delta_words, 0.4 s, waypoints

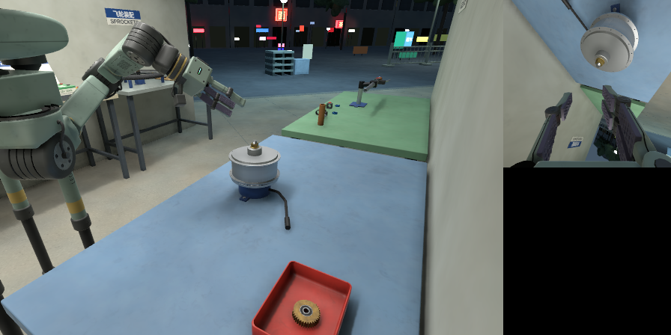R -50 159 726, 77 59 25, -56 43 71, 50. Base. Camera 1234, 0 43 90, 100 0 0

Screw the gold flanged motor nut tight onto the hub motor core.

done
